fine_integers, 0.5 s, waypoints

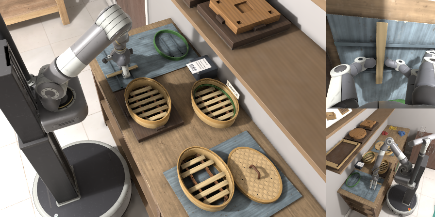R 406 239 842, -1 13 -99, -8 99 13, 23, tips 0 -24 158, 30 120 161, 0 22 160, -30 123 159. Base. Camera 148 -1014 2134, 23 57 -79, 93 -37 0
40551,23856,84246,1249,-31321,-1990,2281,0,-2419,15755,3034,11969,16141,0,2192,16043,-3034,12295,15862,0,0,0

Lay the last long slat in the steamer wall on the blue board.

40523,23844,84235,1315,-31401,-1927,963,0,-1817,15759,3034,12511,15689,0,1369,15988,-3034,12536,15626,25,1,0
